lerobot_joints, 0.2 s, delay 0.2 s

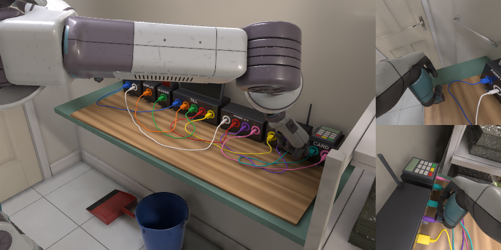R joints 97 52 -122 83 -120 63 -31, 748 -489 49, 32 20 -93, -7 -97 -23, 0, tips 23 48 132, 28 68 135, 9 54 84. L joints 108 51 -127 120 -123 96 -4, 571 348 151, 28 5 -96, 11 -99 -2, 15, tips 24 -33 133, 26 -83 135, 9 -54 93. Torso joints 557. Base. Camera -223 -839 730, 66 55 -51, 64 -77 0
{"right_j1.pos": 97.0, "right_j2.pos": 52.2, "right_j3.pos": -121.7, "right_j4.pos": 82.9, "right_j5.pos": -119.5, "right_j6.pos": 62.7, "right_j7.pos": -31.5, "right_grip.pos": 0, "right_thumb_x.pos": 23.2, "right_thumb_y.pos": 48.3, "right_thumb_z.pos": 131.9, "right_index_x.pos": 27.7, "right_index_y.pos": 67.6, "right_index_z.pos": 135.1, "right_middle_x.pos": 8.8, "right_middle_y.pos": 54.0, "right_middle_z.pos": 84.1, "left_j1.pos": 107.6, "left_j2.pos": 51.3, "left_j3.pos": -126.7, "left_j4.pos": 119.6, "left_j5.pos": -123.0, "left_j6.pos": 96.4, "left_j7.pos": -4.3, "left_grip.pos": 12, "left_thumb_x.pos": 24.4, "left_thumb_y.pos": -33.4, "left_thumb_z.pos": 133.3, "left_index_x.pos": 25.6, "left_index_y.pos": -83.1, "left_index_z.pos": 134.8, "left_middle_x.pos": 8.9, "left_middle_y.pos": -54.0, "left_middle_z.pos": 92.9, "t1.pos": 557.2, "forward.pos": 0.0, "left.pos": 0.0, "turn_left.pos": 0.0}

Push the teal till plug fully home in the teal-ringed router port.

{"right_j1.pos": 97.2, "right_j2.pos": 52.6, "right_j3.pos": -121.6, "right_j4.pos": 83.7, "right_j5.pos": -119.8, "right_j6.pos": 62.8, "right_j7.pos": -31.7, "right_grip.pos": 0, "right_thumb_x.pos": 27.8, "right_thumb_y.pos": 67.0, "right_thumb_z.pos": 121.0, "right_index_x.pos": 32.2, "right_index_y.pos": 47.9, "right_index_z.pos": 121.9, "right_middle_x.pos": 8.8, "right_middle_y.pos": 54.1, "right_middle_z.pos": 79.4, "left_j1.pos": 107.5, "left_j2.pos": 51.3, "left_j3.pos": -126.7, "left_j4.pos": 119.5, "left_j5.pos": -123.1, "left_j6.pos": 96.3, "left_j7.pos": -4.3, "left_grip.pos": 12, "left_thumb_x.pos": 24.4, "left_thumb_y.pos": -33.3, "left_thumb_z.pos": 133.3, "left_index_x.pos": 25.5, "left_index_y.pos": -83.0, "left_index_z.pos": 134.8, "left_middle_x.pos": 8.9, "left_middle_y.pos": -54.0, "left_middle_z.pos": 93.0, "t1.pos": 557.5, "forward.pos": 0.5, "left.pos": -0.1, "turn_left.pos": 0.0}
